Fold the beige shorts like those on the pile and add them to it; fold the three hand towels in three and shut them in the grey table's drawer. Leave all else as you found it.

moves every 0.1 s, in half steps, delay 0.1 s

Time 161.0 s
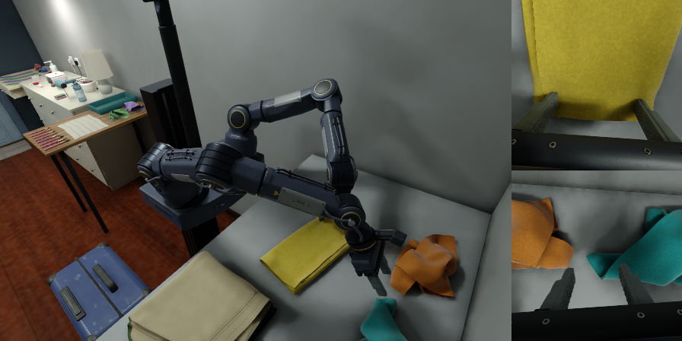C535 R569666353544587475451500413056e472588383 L554685419501600501436500577099e554591489

L526504541504496495500
L527504542504498495500
L529504545506498495500
L532504549506496495500
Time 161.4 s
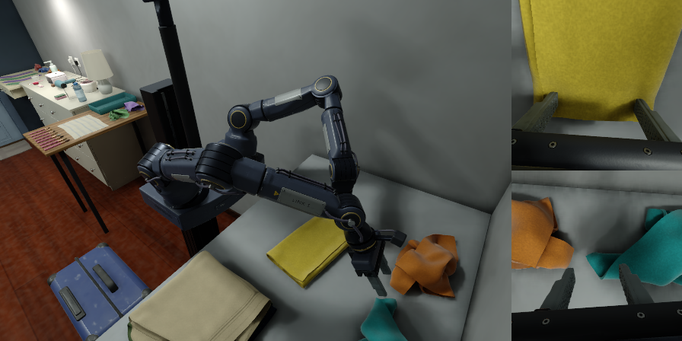C535 R569666353544587475451500413056e472588383 L560685426504600503434500576099e555589495

L533504550508496494500
L537504555508496494500
L538504554508496494500
L539502555507494492500e503498528
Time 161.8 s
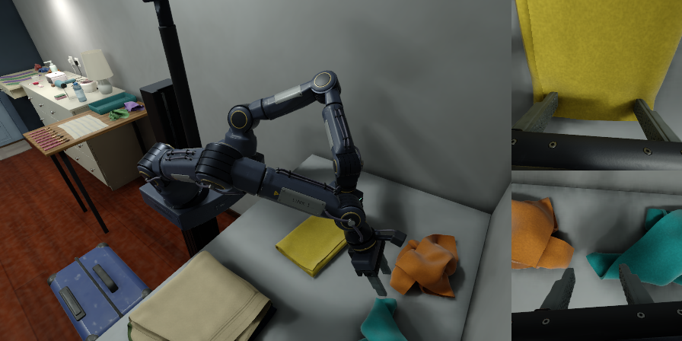C535 R569666353544587475451500413056e472588383 L566685434507600507433500574099e555587498

L539504558507494492500
L539504558508494494500
L539502558508496494500
L539502558508496494500
